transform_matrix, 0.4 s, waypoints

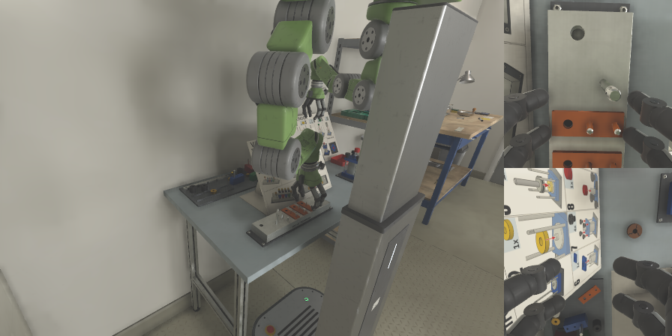R 482 -431 290, 0 0 -100, -100 3 0, 44, tips 18 -31 146, 18 30 146, -18 30 146, -18 -30 146. L 158 -32 58, 0 -18 -98, -100 1 0, 67, tips 19 42 147, 18 -42 146, -18 -42 147, -18 41 146. Base. Camera -329 688 551, 69 -60 -40, -64 -77 4
right matrix: -0.033 -0.999 -0.001 0.482 -0.999 0.033 -0.004 -0.431 0.004 0.001 -1.000 0.290; gripper: 0.044; thumb: 0.018 -0.031 0.146; index: 0.018 0.030 0.146; middle: -0.018 0.030 0.146; ring: -0.018 -0.030 0.146
left matrix: -0.006 -1.000 -0.003 0.158 -0.984 0.007 -0.176 -0.032 0.176 0.002 -0.984 0.058; gripper: 0.067; thumb: 0.019 0.042 0.147; index: 0.018 -0.042 0.146; middle: -0.018 -0.042 0.147; ring: -0.018 0.041 0.146
base: 0.000 0.000 0.000

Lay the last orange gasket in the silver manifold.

right matrix: -0.307 -0.952 -0.007 0.482 -0.951 0.308 -0.028 -0.409 0.029 -0.002 -1.000 0.265; gripper: 0.062; thumb: 0.018 -0.041 0.146; index: 0.018 0.041 0.146; middle: -0.018 0.041 0.146; ring: -0.018 -0.041 0.146
left matrix: 0.063 -0.998 0.008 0.163 -0.983 -0.063 -0.175 -0.027 0.175 0.003 -0.985 0.090; gripper: 0.068; thumb: 0.019 0.041 0.147; middle: -0.018 -0.042 0.146
